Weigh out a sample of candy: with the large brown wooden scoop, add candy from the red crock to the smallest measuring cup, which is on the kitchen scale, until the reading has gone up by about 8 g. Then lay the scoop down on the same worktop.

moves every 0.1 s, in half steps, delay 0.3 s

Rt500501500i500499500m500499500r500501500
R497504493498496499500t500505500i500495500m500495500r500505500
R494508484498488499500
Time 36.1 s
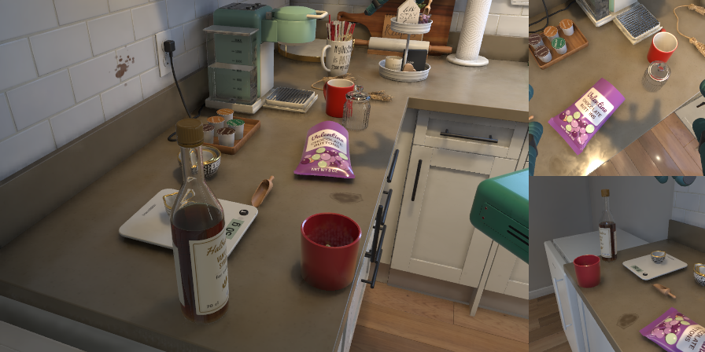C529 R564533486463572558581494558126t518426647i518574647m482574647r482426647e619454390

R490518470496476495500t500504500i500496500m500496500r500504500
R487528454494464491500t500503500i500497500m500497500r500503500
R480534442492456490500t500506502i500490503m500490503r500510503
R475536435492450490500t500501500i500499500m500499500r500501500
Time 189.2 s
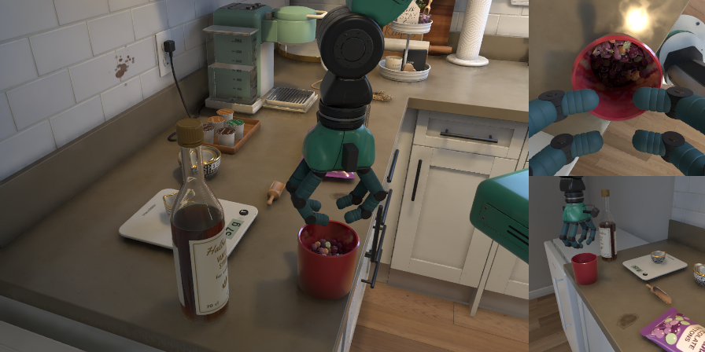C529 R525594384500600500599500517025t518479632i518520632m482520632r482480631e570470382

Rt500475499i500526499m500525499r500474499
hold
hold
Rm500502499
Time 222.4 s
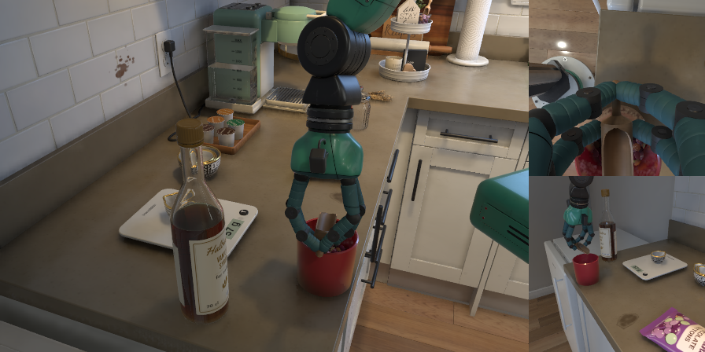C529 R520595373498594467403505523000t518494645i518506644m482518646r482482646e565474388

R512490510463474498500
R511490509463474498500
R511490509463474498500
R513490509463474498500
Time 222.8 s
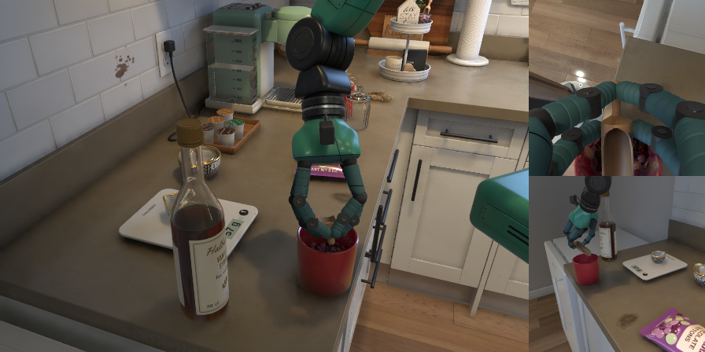C529 R523592375506582444400509502000t518494645i518506644m482518646r482482646e561479398

R512490508463474498500
R511492509462474500500
R511496509463476498500
R508502510464478496500
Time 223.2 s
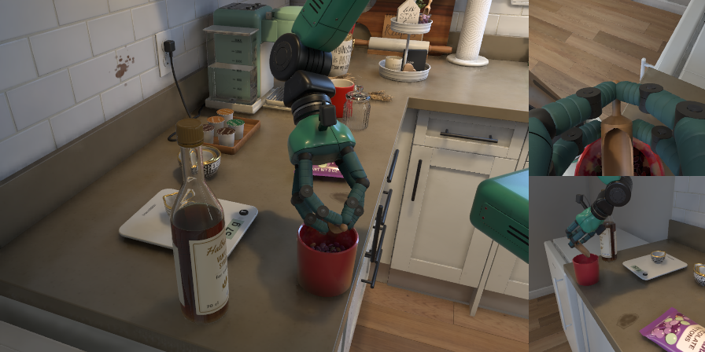C529 R526589376520565426402508480000t518494645i518506644m482518646r482482646e555487407

R501518513464486494500
R496536517466492490500
R494546517473498490500
R493546515479500492500
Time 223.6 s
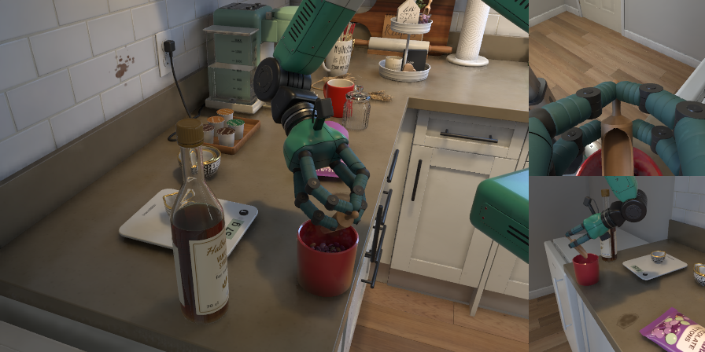C529 R528587378533546417407502464000t518494645i518506644m482518646r482482646e548499413

R496540510
R498536506500500500500
R498524503513500506500
R499512502522500510500
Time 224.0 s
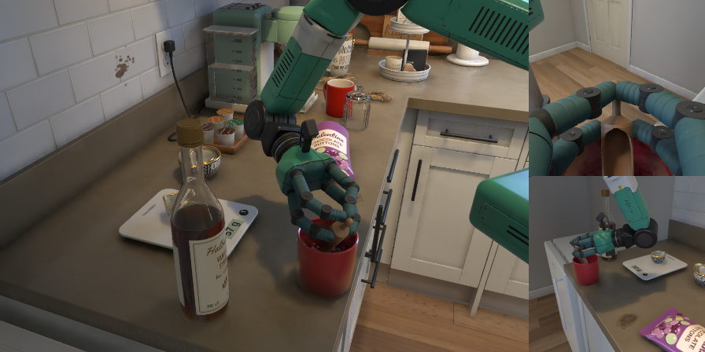C529 R527595381540523411409499459000t518494645i518506644m482518646r482482646e541518419

R498510503530500512500m500485494
R497510505532500513500
R498508503527500513500
R499508502521500508500
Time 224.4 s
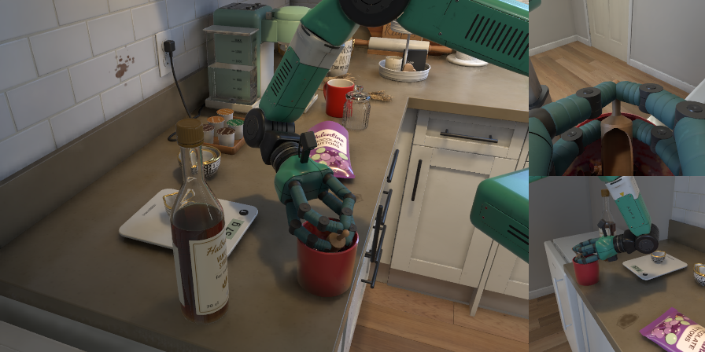C529 R527600383539530413409499459000t518494645i518506644m482517646r482482646e541519419

R498508503514500504500
R497508505
R497506505
R496502507502500501500
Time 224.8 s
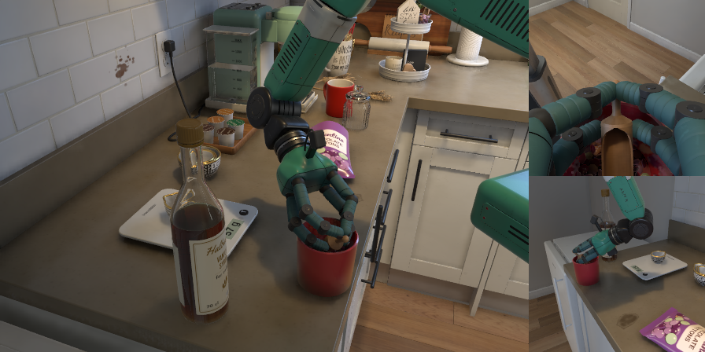C529 R527601383536549420409499459000t518494645i518506644m482517646r482482646e544509416

R496504507
R497508505
R498504503
R497502505503502499500
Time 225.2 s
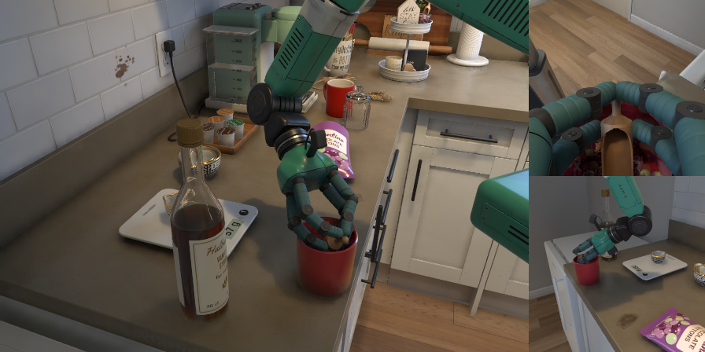C529 R527601383535551422409499458000t518494645i518506644m482517646r482482646e544507415

R497504505
R498506506
R498504506502500501500
R498502506
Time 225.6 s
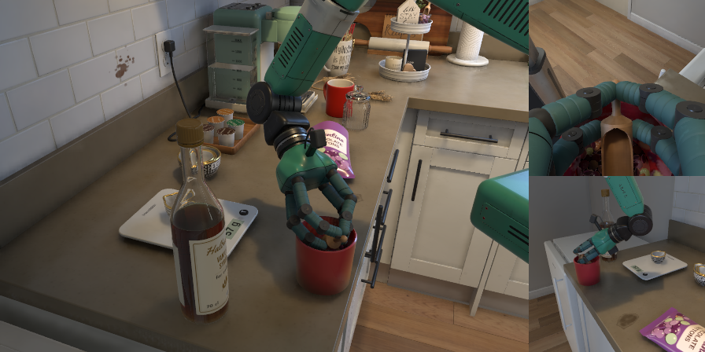C529 R526601384535552422409499458000t518494645i518506644m482517646r482482646e544507415

R498504506
R498506506
R498506506503500499500
R498504506
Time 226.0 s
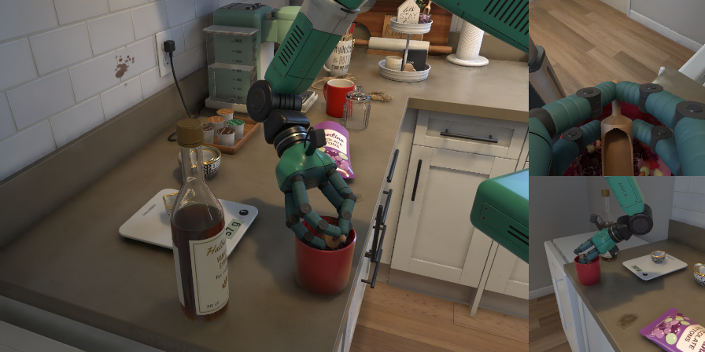C529 R526601384534553422409499459000t518494645i518506644m482517646r482482646e545507415

hold
hold
hold
hold
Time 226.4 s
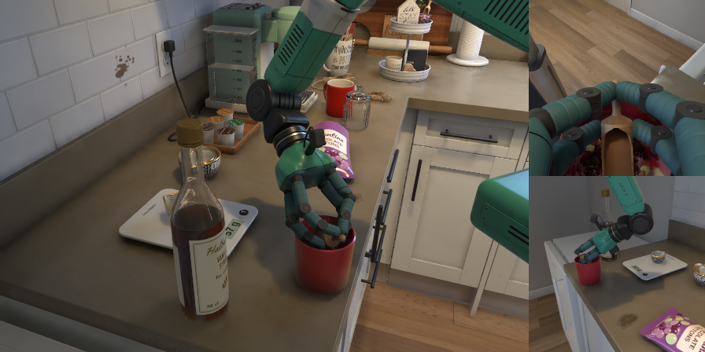C529 R526601385535554423409499459000t518494645i518506644m482517646r482482646e545507415

hold
hold
hold
hold
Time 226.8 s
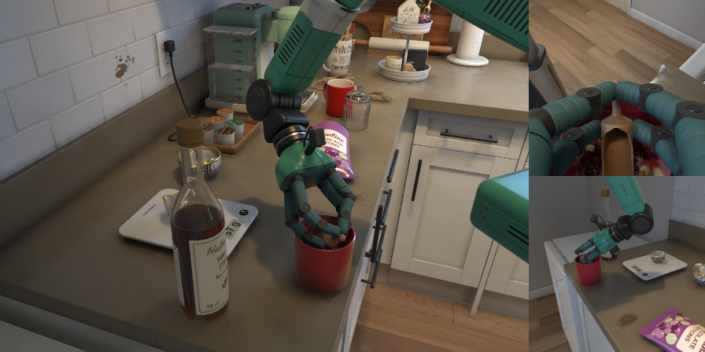C529 R526601385534554423409499459000t518494645i518506644m482517646r482482646e545507415

hold
hold
hold
hold
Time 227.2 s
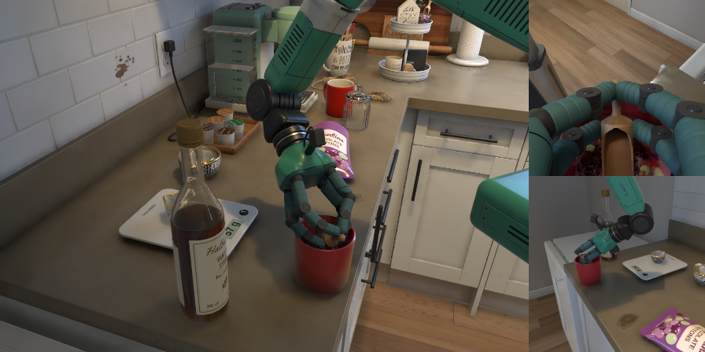C529 R526601385534554423409499459000t518494645i518506644m482517646r482482646e545507416

hold
hold
hold
hold
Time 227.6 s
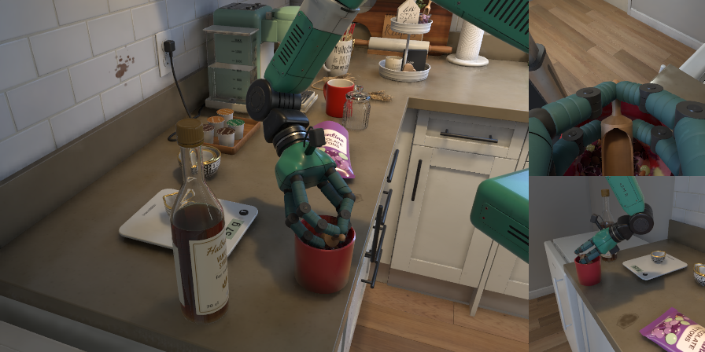C529 R526601385534554423409499459000t518494645i518506644m482517646r482482646e545507416

hold
hold
hold
hold
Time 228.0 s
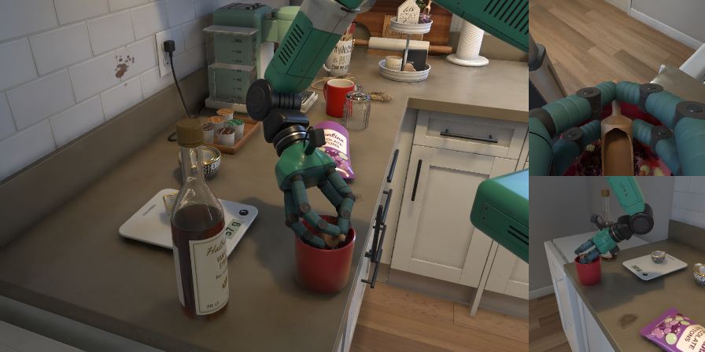C529 R526601385534554423409499459000t518494645i518506644m482517646r482482646e545507416

hold
hold
hold
hold
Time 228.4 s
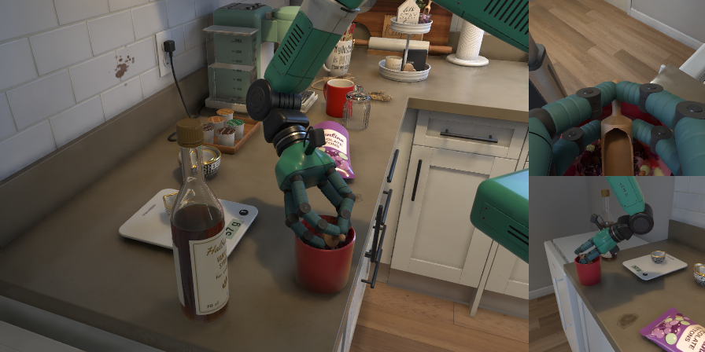C529 R526601385534554423409499459000t518494645i518506644m482517646r482482646e545507416

hold
hold
hold
hold
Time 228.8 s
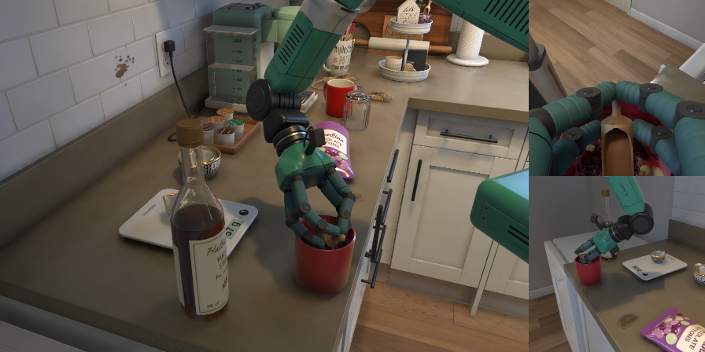C529 R526601385534554423409499459000t518494645i518506644m482517646r482482646e545507416

hold
hold
hold
hold
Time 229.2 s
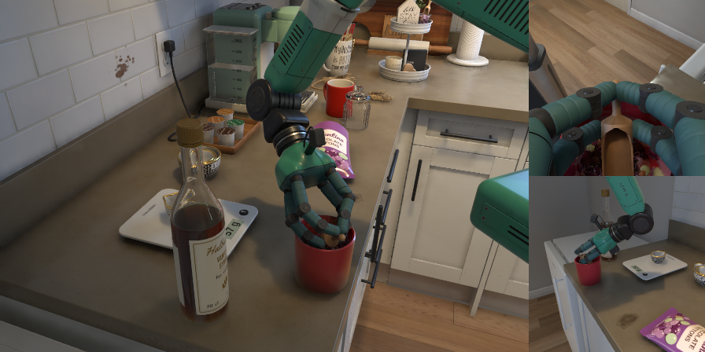C529 R526601385534554423409499459000t518494645i518506644m482517646r482482646e545507416

hold
hold
hold
hold
